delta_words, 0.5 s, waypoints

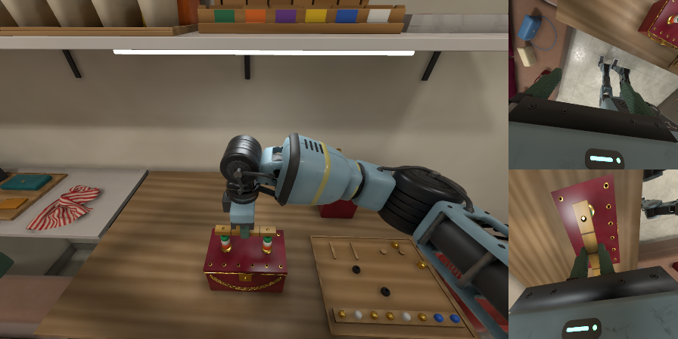R -22 417 306, 0 100 0, -3 0 -100, 19. L -326 203 97, 0 100 0, 99 0 12, 110. Base. Head -7 37. Camera 1408, 0 61 80, 100 0 0

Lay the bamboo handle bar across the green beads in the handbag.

R right 1 down 1 away 1 tipaway 0 close 19 L right 0 E500500
